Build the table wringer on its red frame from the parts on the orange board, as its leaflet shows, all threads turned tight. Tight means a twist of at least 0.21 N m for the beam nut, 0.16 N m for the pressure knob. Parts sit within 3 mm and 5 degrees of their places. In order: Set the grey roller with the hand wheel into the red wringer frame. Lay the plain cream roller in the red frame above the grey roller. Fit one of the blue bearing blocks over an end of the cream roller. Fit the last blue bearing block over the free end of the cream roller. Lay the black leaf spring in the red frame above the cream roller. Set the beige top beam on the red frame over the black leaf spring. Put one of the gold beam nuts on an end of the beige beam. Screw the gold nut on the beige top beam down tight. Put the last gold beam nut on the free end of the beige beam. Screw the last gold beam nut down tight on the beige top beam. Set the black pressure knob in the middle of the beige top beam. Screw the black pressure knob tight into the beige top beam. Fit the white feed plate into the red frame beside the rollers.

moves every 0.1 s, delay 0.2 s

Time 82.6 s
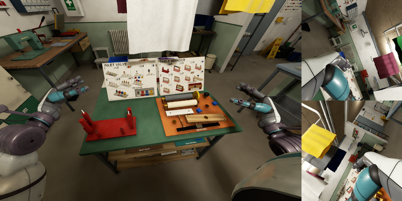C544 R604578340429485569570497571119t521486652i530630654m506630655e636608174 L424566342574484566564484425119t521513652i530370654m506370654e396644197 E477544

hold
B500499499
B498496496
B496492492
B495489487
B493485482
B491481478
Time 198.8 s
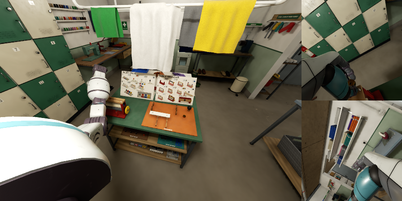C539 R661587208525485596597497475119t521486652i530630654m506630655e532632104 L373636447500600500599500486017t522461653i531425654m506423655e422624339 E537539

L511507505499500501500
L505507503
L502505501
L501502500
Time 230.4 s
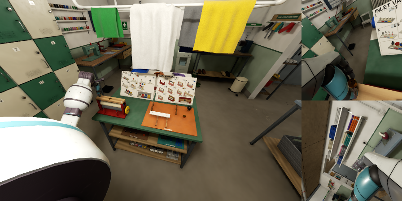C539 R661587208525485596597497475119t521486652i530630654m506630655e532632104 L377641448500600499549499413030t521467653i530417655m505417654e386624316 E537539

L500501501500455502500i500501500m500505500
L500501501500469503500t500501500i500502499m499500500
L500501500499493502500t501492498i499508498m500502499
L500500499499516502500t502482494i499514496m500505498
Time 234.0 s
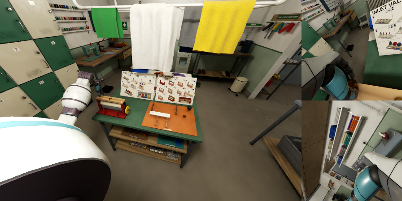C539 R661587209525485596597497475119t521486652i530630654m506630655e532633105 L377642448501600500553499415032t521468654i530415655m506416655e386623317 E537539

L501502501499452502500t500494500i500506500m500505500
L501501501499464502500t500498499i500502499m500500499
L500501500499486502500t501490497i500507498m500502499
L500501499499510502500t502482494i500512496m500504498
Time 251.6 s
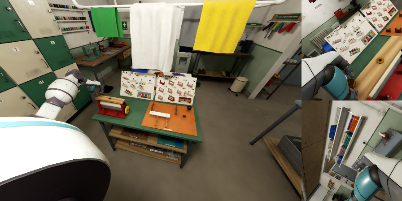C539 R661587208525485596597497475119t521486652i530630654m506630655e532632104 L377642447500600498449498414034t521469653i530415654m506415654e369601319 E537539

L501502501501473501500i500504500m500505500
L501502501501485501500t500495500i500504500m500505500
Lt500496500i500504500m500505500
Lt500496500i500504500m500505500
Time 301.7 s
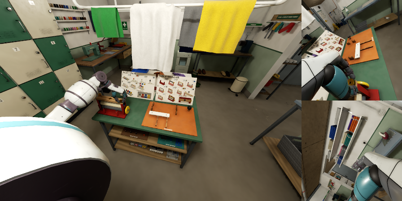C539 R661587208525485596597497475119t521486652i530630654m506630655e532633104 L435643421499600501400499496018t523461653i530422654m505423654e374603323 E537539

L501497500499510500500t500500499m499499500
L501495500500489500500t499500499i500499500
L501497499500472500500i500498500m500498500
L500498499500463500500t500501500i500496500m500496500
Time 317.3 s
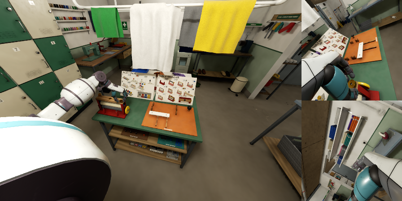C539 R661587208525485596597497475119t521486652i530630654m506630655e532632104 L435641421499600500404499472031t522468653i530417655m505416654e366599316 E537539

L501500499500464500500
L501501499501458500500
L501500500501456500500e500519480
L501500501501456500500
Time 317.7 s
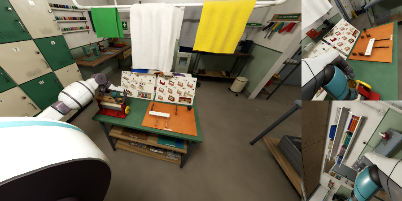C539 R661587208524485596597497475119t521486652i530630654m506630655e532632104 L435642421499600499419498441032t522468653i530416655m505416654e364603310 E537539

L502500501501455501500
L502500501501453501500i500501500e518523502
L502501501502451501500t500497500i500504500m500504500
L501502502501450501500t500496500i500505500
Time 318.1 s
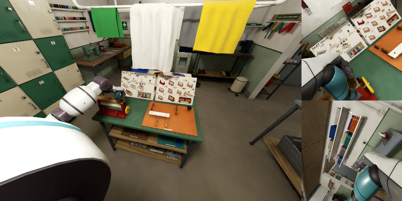C539 R661587208525485596597497475119t521486652i530630654m506630655e532633104 L435641421500600499478499402032t522468653i530416655m505416654e367613305 E537539

L501501502501457502500i500505500m500504500
L501502501500468502500t500497500i500499500m500504500
L501502500500491502500t499497501i500498500
L500501499500514501500
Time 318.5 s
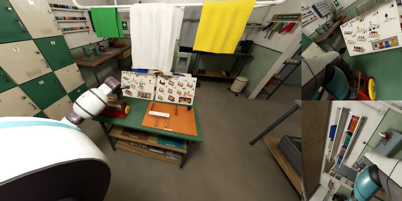C539 R661587208525485596597497475119t521486652i530630654m506630655e532632104 L435642422501600500536500407025t522465653i530420655m505420654e376619309 E537539

L499500498499534501500t500499500i500502500m501501500
L498500498499548500500t501489497i499509498m501504499
L499499499500552500500t502480493i499515495m501507497
L499500499500549499500
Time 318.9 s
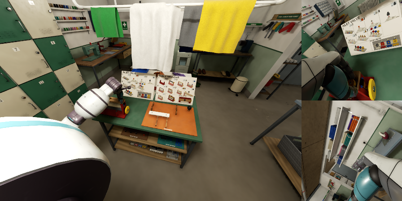C539 R661587208524485596597497475119t521486652i530630654m506630655e532632104 L435642422499600500525500403022t521463654i530419655m505422654e374618308 E537539

L500499500500546498500t501483494i500514496m500508497
L499498500499545498500t501484495
L499498500499544499500i500512497
L499499500499544499500t500484495i499511497
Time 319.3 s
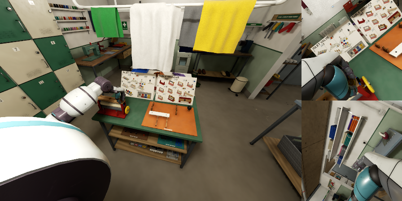C539 R661587208524485596597497475119t521486652i530630654m506630655e532632104 L435642421498600500456499410018t522460653i530422654m506423654e363607304 E537539

L499499500499545499500t500485496i499509498m501506498
L499498500499545499500t500487496i499508498
L500498500499542499500t500488497i499507498
L500499501499539499500t500489497i499506498m501505498e514478533
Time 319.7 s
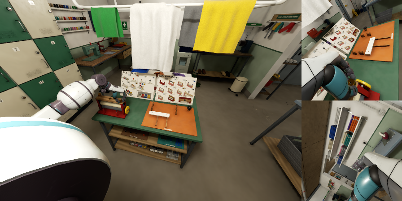C539 R661587208525485596597497475119t521486652i530630654m506630655e532632104 L435642421498600500408498461018t522461653i530423654m505423654e363596315 E537539

L500498500499536500500t500492498i500504499m500503499e514474534
L499498500499533500500t500497499i500501500m500501500
L500498500499525500500t500499500i500499500m500499500
L500497500499504500500t500500499m500499500e503494506
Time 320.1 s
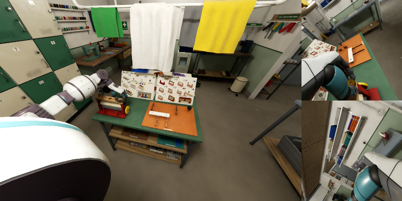C539 R661587208525485596597497475119t521486652i530630654m506630655e532632104 L434642421499600501400499509019t522462653i530423654m505423654e368589325 E537539

L501496500499483501500t499500500i500499500m500498500e488496488
L501496499500469500500i500499500m500498500e486518474
L501500498500463500500t499502500i500497500m500496500e492540465
L500500499501460499500t500504500i500495500m500495500
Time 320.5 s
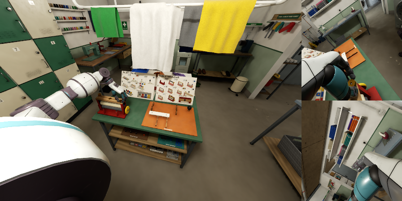C539 R661587209524485596597497475119t521486652i530630654m506630655e532633104 L434642421499600500402499518022t522464653i530421655m505422655e369587328 E537539

L501499501501458500500t500505500
L500500500501456500500e488519467
L501500499501455500500t500501500
L501501499502455500500
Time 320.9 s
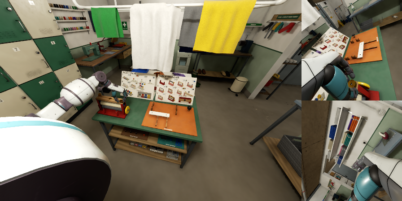C539 R661587209524485596597497475119t521486652i530630654m506630655e532632104 L435642421499600499407498463030t521467653i530417655m505417655e365599315 E537539

L501499501502456500500m501500500e503519483
L501501501501456500500
L502500501501455500500t500499500m500501500
L502501501501452501500t500496500i499504500m500504500
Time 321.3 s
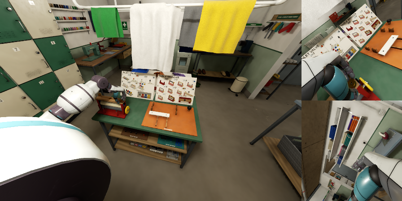C539 R661587209524485596597497475119t521486652i530630654m506630655e532632104 L435641421499600499448499415032t521469653i530416655m505416655e363606305 E537539

L501501501501449501500t500495500i499505500m500505500
L501501502501452502500t500495500i500505500m500505500
L501503501501461502500t500496500i500501500m500504500
Lt500498499i500503499m500501499
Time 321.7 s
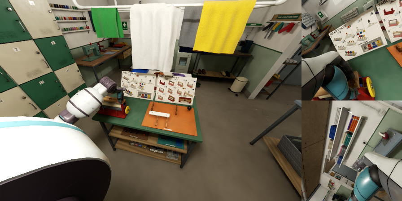C539 R661587209525485596597497475119t521486652i530630654m506630655e532633105 L436642422501600499513499401027t521466653i530419655m506419655e371615307 E537539

L500502499500505502500t501490497i500508497m500503498
L499500499499528501500t502483494i500513496m500506497
L499500498499545500500t502482495
L499499498500552500500t502479493i499515495m501507497
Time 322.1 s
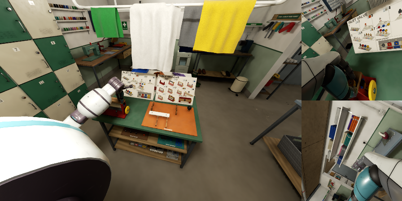C539 R661587209525485596597497475119t521486652i530630654m506630655e532633104 L436642422499600500541501409021t522462653i530421654m506421654e376619311 E537539

L498499499500550499500
L498499500500547499500t500481493
L499499500500545499500t500482494i499514496
L499498500499544499500i499513496m501507498e494481511
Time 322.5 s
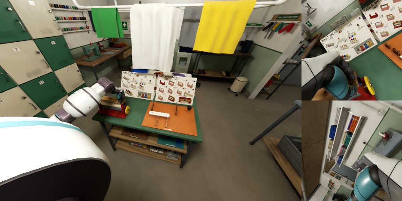C539 R661587209524485596597497475119t521486652i530630654m506630655e532632104 L436643422498600500468499405017t523460652i530423654m506422654e363606305 E537539

L498498500499544499500t500483494i499512496m501506498
L499498501499545499500t500484495i499511496
L499498501499545499500t500485495
L499498501499542499500i499510497
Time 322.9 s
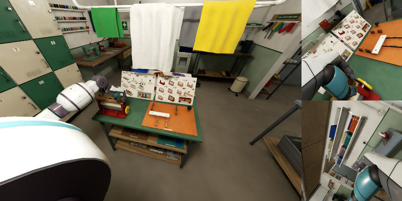C539 R661587208524485596597497475119t521486652i530630654m506630655e532632104 L435643421498600500418499443017t523460652i530423654m506422654e362598311 E537539

L499498501499539499500i499509497m500505498e512476533
L500498501499536500500t499486496e513473534
L500498501499534500500t500494498i500504499m500502499
L500497501499530500500t500499500i501500500m500499500e520490527
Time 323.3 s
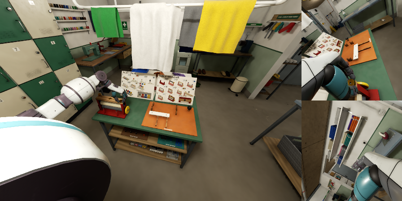C539 R661587208525485596597497475119t521486652i530630654m506630655e532632104 L435643421499600501400499491018t522461652i530423654m506423654e365592321 E537539

L500497501499513500500t500501500i500499500
L500495500500490500500i500499500m501499500
L501496499500476500500i499499499m501498500
L500497499500472500500t499500499i500498499m500497500
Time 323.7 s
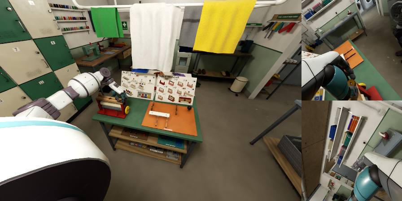C539 R661587208525485596597497475119t521486652i530630654m506630655e532633104 L434642421499600500404499528021t523463653i531422654m505422654e371587330 E537539

L500499499500479500500t500502500i500497500m500496500
Lt500503499
L501500501501498499500t500502500
Lt500502500i500499500m500499500
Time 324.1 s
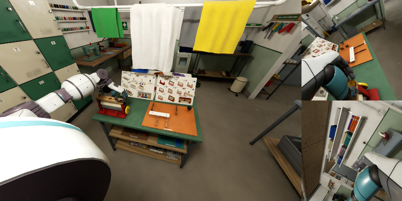C539 R661587209524485596597497475119t521486652i530630654m506630655e532632105 L434641421499600499400498495024t522464652i530420653m506419654e364586324 E537539

Lt499502501i500498500
Li500498501m500499501
hold
L500500500500497500500
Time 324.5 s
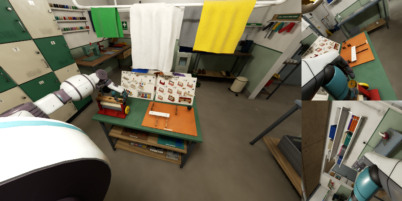C539 R661587209525485596597497475119t521486652i530630654m506630655e532632104 L435641421499600500400499493030t522467653i530417654m506417654e364586322 E537539

L501501500500486500500t500501500
L501501499500475500500
L501500499500465500500
L501499499500460500500
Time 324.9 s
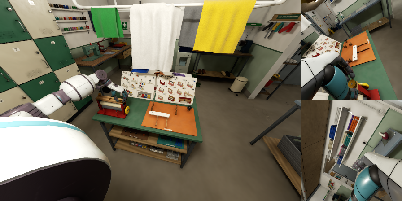C539 R661587208525485596597497475119t521486652i530630654m506630655e532632104 L435641421499600500401499485032t521468653i530416655m506416655e362587320 E537539

L501500499501457500500e497532471
L501500500502456500500e515561471
L501501501501454500500e525565477
L502499502501453500500e524546488
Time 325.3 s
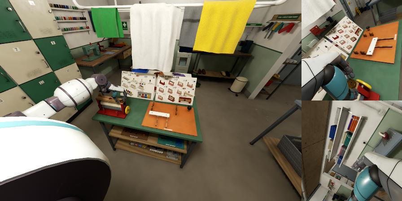C539 R661587209524485596597497475119t521486652i530630654m506630655e532632104 L435641421499600499423498436032t521468653i530416655m506416655e358593310 E537539

L502499501501453501500i500502500m500501500
L502501500501450501500t500497501i500505500m500505500
L501500501501447502500t500496501i500506500m500506500
L501501502501452502500i500503500m500506500
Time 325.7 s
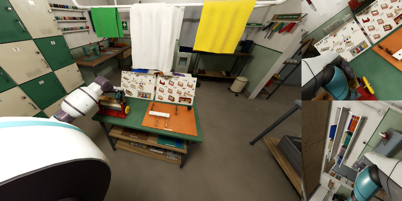C539 R661587208525485596597497475119t521486652i530630654m506630655e532632104 L435641421500600499488499401032t521468653i530417655m506416655e370616305 E537539

L501502502501463502500t500494500i499501500
L501502500501485502500t500496499i499504499m500501499
L501501499500510502500t501492498i499507498m500502499
L499500498499532501500t501493497i500508498m500503498
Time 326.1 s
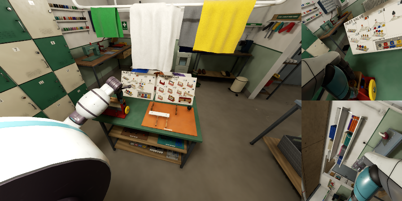C539 R661587208525485596597497475119t521486652i530630654m506630655e532633104 L435642422500600500543500410023t522464654i530420655m506422655e379622310 E537539

L499500498499547500500t500494498i500506498
L499499498500552499500t500492498i500508498
L499499498500551499500t499490497i500510497m500504498
L499498499500548499500t500487496i500512496m500505498
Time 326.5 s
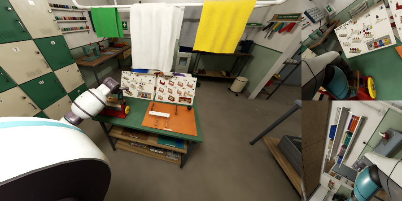C539 R661587208524485596597497475119t521486652i530630654m506630655e532632104 L436642422498600499499499400020t522462653i530421655m506422654e369614305 E537539

L499498499499546499500
L499498499499544498500t501486496m501506498
L499498499499544498500i499512497e501483519
L499498500499545499500
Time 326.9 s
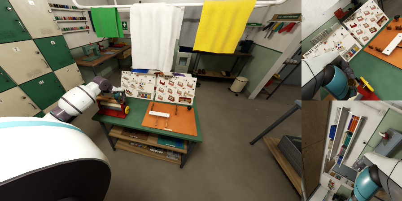C539 R661587208524485596597497475119t521486652i530630654m506630655e532632104 L435643421497600500442498418018t522461652i530422654m505422654e363605305 E537539

L499498500499545499500
L499498500499543499500
L500498500499542500500t501488496i499509497e512468538
L499497500499539500500t500493498i500505498m500503499e511462538
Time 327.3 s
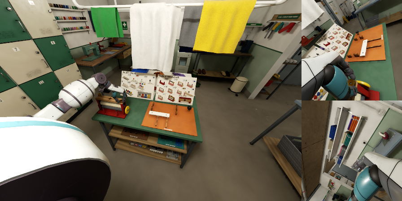C539 R661587208525485596597497475119t521486652i530630654m506630655e532632104 L435643421499600501405499469018t522461653i530423655m506423654e364598315 E537539

L498497500499534500500t500498500i500499500m500499500
L499497500499519500500t500499500
L500496500499496501500t500501500i500499500m500499500
L500496499500479501500i500499500m500499500e483491485
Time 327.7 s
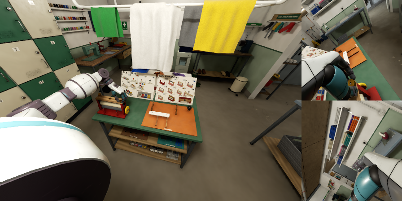C539 R661587208525485596597497475119t521486652i530630654m506630655e532632104 L434642421500600501403500524020t522462653i530423654m506423654e369587329 E537539

L500497499500472500500i500499500m500498500
L500498499500476499500t500504500i500496500m500495500
L500501500500486499500i500494500m500494500
Li500495500m500494500
